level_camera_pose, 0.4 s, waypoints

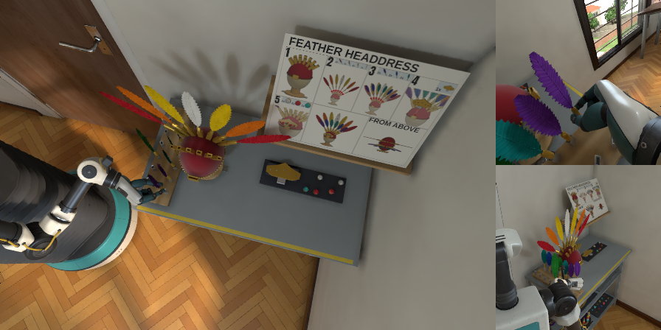R -287 1063 228, 79 54 28, 34 0 -94, 1, tips 15 35 124, 16 56 126, 6 45 64, -10 42 57, -22 41 51. Base. Camera 1171, 1 96 28, 100 -1 0
R428766307579554528534500406001t500500500i500500500m500500500r500500500l500500500 B500500500

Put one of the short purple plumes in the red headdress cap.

R456745305553580528554494416000t501512496i502488496m500500499r499501499l500501500
